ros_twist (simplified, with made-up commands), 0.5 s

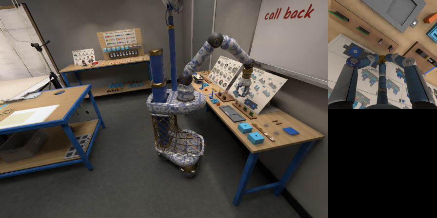R 514 46 830, 0 1 -100, -43 90 0, 16, tips 0 -17 145, 14 8 146, -13 7 145. Base. Camera 155 -1081 1392, -23 82 -53, 97 21 -9

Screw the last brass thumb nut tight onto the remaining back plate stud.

twist: {linear: {x: 0.000, y: 0.000, z: 0.000}, angular: {x: 0.00, y: 0.00, z: 0.00}}
gripper: {position: 0.001}
thumb: {thumb_x: 0.000, thumb_y: -0.002, thumb_z: 0.002}
index: {index_x: 0.000, index_y: 0.000, index_z: 0.000}
middle: {middle_x: 0.000, middle_y: -0.002, middle_z: 0.000}
cmd_vel: {linear: {x: -0.101, y: 0.203}, angular: {z: 0.002}}
